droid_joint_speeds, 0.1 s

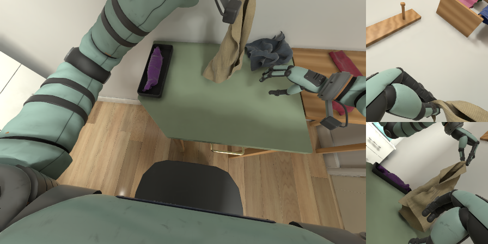R joints 15 80 -1 130 109 -35 -13, 468 -211 877, 29 41 -87, 51 70 50, 39, tips 13 14 104, 18 65 105, 3 65 106. L joints 85 31 -36 113 49 -84 70, 582 -68 1061, 55 -38 -75, -61 43 -67, 0, tips 13 -32 106, 17 -43 106, 3 -40 106. Torso joints 128. Base. Camera 207 8 1203, 33 8 -94, 13 -99 -4

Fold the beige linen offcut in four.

[0.15, 0.18, -0.17, 0.10, -0.26, 0.04, 0.39, 0.51, 0.000, 0.000, 0.000, 0.000, 0.000, 0.000, 0.000, 0.000, 0.000, -0.22, 0.14, -0.02, 0.16, 0.04, 0.02, -0.05, 1.00, 0.000, 0.000, 0.000, 0.000, 0.000, 0.000, 0.000, 0.000, 0.000, 0.000, 0.000, 0.000, 0.00]
